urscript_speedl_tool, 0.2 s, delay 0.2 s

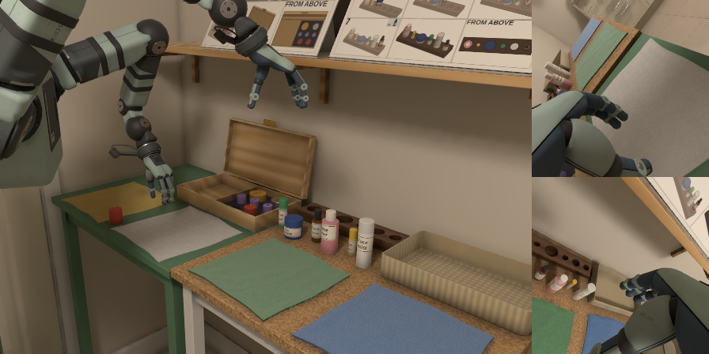R 22 161 947, 0 100 0, 96 0 27, 81, tips 13 -10 103, 18 89 104, 3 90 105, -11 90 102. L -288 476 1246, 2 100 0, -72 1 70, 50, tips 13 -8 105, 20 -70 105, 5 -71 106, -8 -34 55. Base. Camera 1339, 0 32 95, 100 -1 0

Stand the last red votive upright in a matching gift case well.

speedl(in_tool([0.000, 0.000, 0.000, 0.00, 0.00, 0.00]), a=5) # right
rq_move(0) # right
set_thumb([0.000, 0.000, 0.000]) # right
set_index([0.000, 0.000, 0.000]) # right
set_middle([0.000, 0.000, 0.000]) # right
set_ring([0.000, 0.000, 0.000]) # right
speedl(in_tool([0.154, 0.132, 0.005, 0.02, -0.03, 0.36]), a=5) # left
rq_move(97) # left
set_thumb([0.000, 0.000, 0.000]) # left
set_index([0.000, 0.000, 0.000]) # left
set_middle([0.000, 0.000, 0.000]) # left
set_ring([0.000, 0.000, 0.000]) # left
set_base([0.000, 0.000, 0.00])
